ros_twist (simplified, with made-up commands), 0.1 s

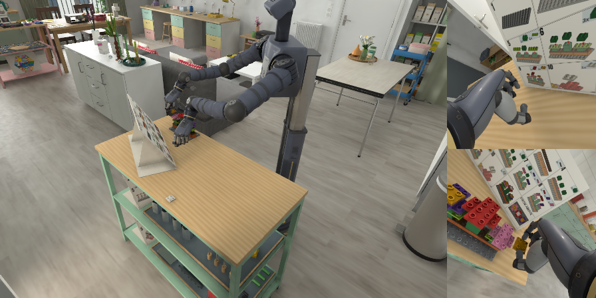R 646 -112 101, 7 -7 -99, 73 69 0, 16, tips 17 25 107, 17 67 108, 7 45 62, -10 43 56, -22 42 51. L 569 256 99, 0 -1 -100, -53 -85 1, 24, tips 16 -19 106, 16 -74 108, 6 -43 74, -10 -40 66, -21 -39 60. Base. Camera 448 1439 893, -7 -82 -57, -100 6 3

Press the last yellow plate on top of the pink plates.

right_twist: {linear: {x: -0.075, y: 0.105, z: 0.039}, angular: {x: 0.11, y: 0.12, z: -0.04}}
right_gripper: {position: 0.001}
right_thumb: {thumb_x: 0.000, thumb_y: 0.000, thumb_z: 0.000}
right_index: {index_x: 0.000, index_y: 0.000, index_z: 0.000}
right_middle: {middle_x: 0.000, middle_y: 0.000, middle_z: 0.000}
right_ring: {ring_x: 0.000, ring_y: 0.000, ring_z: 0.000}
right_little: {little_x: 0.000, little_y: 0.000, little_z: 0.000}
left_twist: {linear: {x: 0.027, y: 0.232, z: -0.031}, angular: {x: -0.03, y: 0.02, z: 0.22}}
left_gripper: {position: 0.025}
left_thumb: {thumb_x: 0.000, thumb_y: 0.000, thumb_z: 0.000}
left_index: {index_x: 0.000, index_y: 0.000, index_z: 0.000}
left_middle: {middle_x: 0.000, middle_y: 0.000, middle_z: 0.000}
left_ring: {ring_x: 0.000, ring_y: 0.000, ring_z: 0.000}
left_little: {little_x: 0.000, little_y: 0.000, little_z: 0.000}
cmd_vel: {linear: {x: 0.000, y: 0.000}, angular: {z: 0.00}}
